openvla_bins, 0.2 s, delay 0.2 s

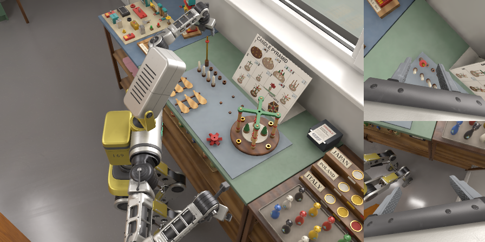R 117 328 1291, 20 35 92, 87 36 -33, 110. L 143 -500 1989, 21 32 92, 87 36 -33, 58. Base. Camera 1508, -4 -62 -78

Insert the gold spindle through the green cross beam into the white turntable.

128 128 128 128 128 128 255 128 128 128 128 128 128 134 128 128 128
